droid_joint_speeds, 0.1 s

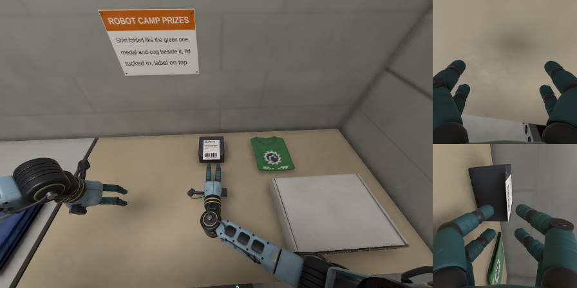R joints 8 5 -58 78 -79 -58 104, 511 -9 77, 99 -5 -13, 13 -7 99, 27, tips 18 -21 131, 19 21 132, -19 21 131, -19 -21 131. L joints 102 94 -121 136 -115 70 -34, 358 335 166, 21 3 -98, 16 -99 0, 99, tips 19 58 131, 19 -57 132, -19 -58 131, -19 58 131. Torso joints 780. Base. Head -3 49. Camera 130 -2 677, 66 -4 -75, -5 -100 0

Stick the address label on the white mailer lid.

[0.19, -0.12, -0.07, -0.38, -0.18, -0.01, 0.17, 0.75, 0.000, 0.000, 0.000, 0.000, 0.000, 0.000, 0.000, 0.000, 0.000, 0.000, 0.000, 0.000, 0.00, 0.00, 0.00, 0.00, 0.00, 0.00, 0.00, 0.11, 0.000, 0.000, 0.000, 0.000, 0.000, 0.000, 0.000, 0.000, 0.000, 0.000, 0.000, 0.000, 0.000, 0.000, 0.000, 0.00, 0.00, 0.00]
